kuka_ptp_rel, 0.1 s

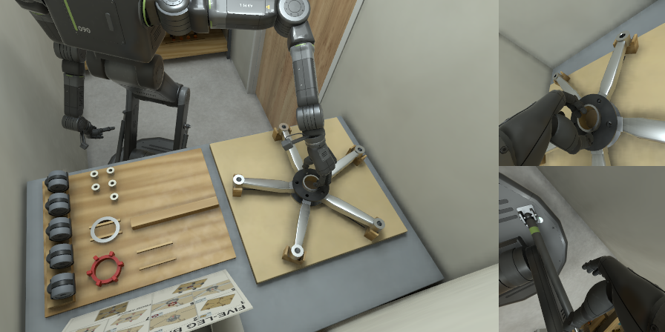R joints -21 5 -3 57 6 -66 60, -42 -210 488, -65 53 -54, 3 -69 -72, 96, tips 15 -12 123, 21 106 124, 4 106 125, -12 107 122, -28 104 102. L joints 74 107 -102 88 67 -39 48, 237 727 920, -9 -3 -100, -62 -78 8, 39, tips 15 -20 124, 24 -74 125, 7 -73 125, -10 -41 66, -21 -39 59. Torso joints 363. Base. Camera 812 534 1776, -55 -1 -84, -19 98 11

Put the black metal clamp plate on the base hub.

L: PTP_REL {A1 -0.02, A2 -0.07, A3 0.00, A4 -0.25, A5 0.22, A6 0.09, A7 -0.25}
L: GRIP(38.8)
